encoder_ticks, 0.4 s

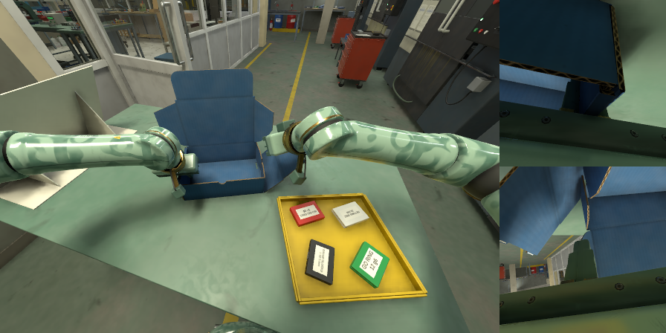R joints 91 37 -80 121 66 -87 91, 565 -65 139, 71 29 -64, -37 93 0, 0. L joints 103 46 -105 115 83 -85 108, 545 205 25, 44 5 -90, -12 99 -1, 9. Torso joints 255. Base. Head 0 46. Camera 182 0 440, 69 0 -72, 0 -100 0
3080,2467,1138,3424,2797,1054,3078,0,3217,2571,849,3353,2991,1081,3278,9,255,0,0,2048,2048,2572

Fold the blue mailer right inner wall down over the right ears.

3113,2401,1130,3319,2888,995,3104,0,3212,2570,847,3355,2974,1084,3288,8,254,0,0,2048,2049,2571
